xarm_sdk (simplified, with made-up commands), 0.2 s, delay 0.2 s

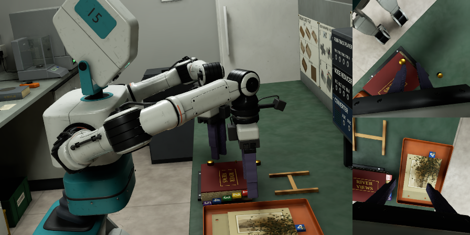R 504 -292 102, 0 0 -100, 1 -100 0, 96. L 429 5 70, 0 0 -100, 56 83 0, 31. Camera 443 -1336 608, -10 95 -29, 99 7 -11
right.set_servo_cartesian([503.5, -292.3, 102.4, -179.8, -0.2, 0.8])
right.set_gripper_position(637)
left.set_servo_cartesian([429.0, 5.2, 70.1, -180.0, -0.1, 145.9])
left.set_gripper_position(205)

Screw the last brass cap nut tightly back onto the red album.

left.set_servo_cartesian([475.6, 24.1, 70.0, -180.0, 0.0, 193.6])
